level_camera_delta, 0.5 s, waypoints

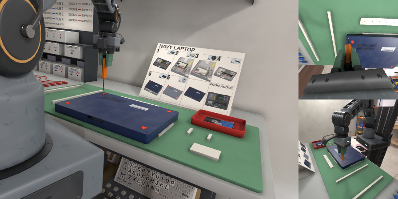R -169 96 826, -1 100 0, 97 1 -26, 18. Base. Camera 257, 3 27 96, 99 -12 0

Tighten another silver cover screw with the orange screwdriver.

R500501500500500500492
